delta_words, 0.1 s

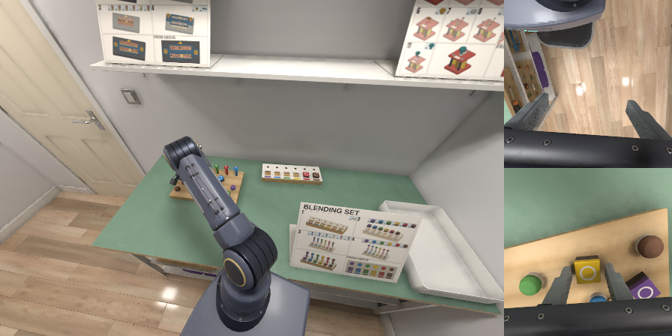R -333 754 582, 0 100 0, -95 0 30, 46. L -363 497 -155, 0 100 0, -39 0 -92, 110. Base. Head -67 46. Camera 1606, 0 72 70, 100 0 0

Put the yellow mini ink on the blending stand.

R down 3 tipaway 0 L right 0 tipaway 0 E500500
